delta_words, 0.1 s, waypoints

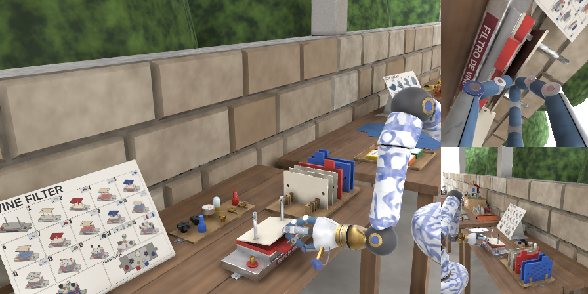R 159 549 1044, -76 19 62, -15 -98 11, 5, tips 0 -13 146, 8 5 145, -7 5 146. Base. Camera 630, -1 28 96, 100 5 0

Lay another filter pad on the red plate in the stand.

R right 10 up 10 near 10 tipaway 0 open 9t500494500i505503500m494503500 B500500499
